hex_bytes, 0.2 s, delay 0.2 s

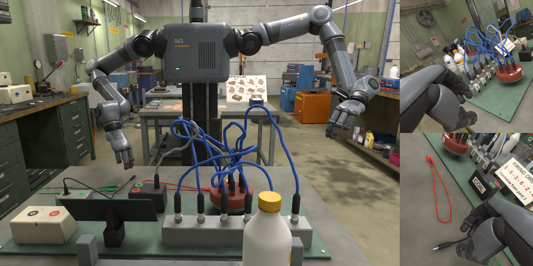R -288 398 960, 4 99 12, 49 8 -87, 21, tips 16 28 123, 25 66 124, 6 66 124, -13 40 67. L 428 251 831, -40 90 -14, 51 35 79, 24, tips 16 -27 124, 25 -67 125, 6 -67 125, -13 -41 66. Base. Camera 473, 0 28 96, 100 1 0

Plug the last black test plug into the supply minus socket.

7F17FC7F782E7F263DC81800800800800800800800800800800800800800800800800800800C0F800800800800800800800800800800800800800800800
